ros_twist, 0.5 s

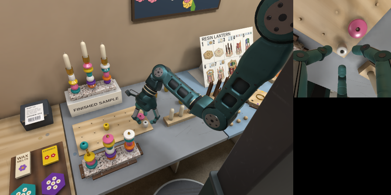R 286 260 65, 0 -1 -100, 47 -89 1, 47, tips 0 -32 153, 27 16 152, -28 16 152. Base. Camera -283 315 730, 73 -7 -68, -7 -100 3

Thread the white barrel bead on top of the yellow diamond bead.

twist: {linear: {x: 0.000, y: 0.000, z: -0.028}, angular: {x: 0.00, y: 0.00, z: 0.00}}
gripper: {position: 0.036}
thumb: {thumb_x: 0.000, thumb_y: 0.016, thumb_z: -0.005}
index: {index_x: -0.017, index_y: -0.010, index_z: -0.006}
middle: {middle_x: 0.018, middle_y: -0.009, middle_z: -0.006}
cmd_vel: {linear: {x: 0.000, y: 0.000}, angular: {z: 0.000}}
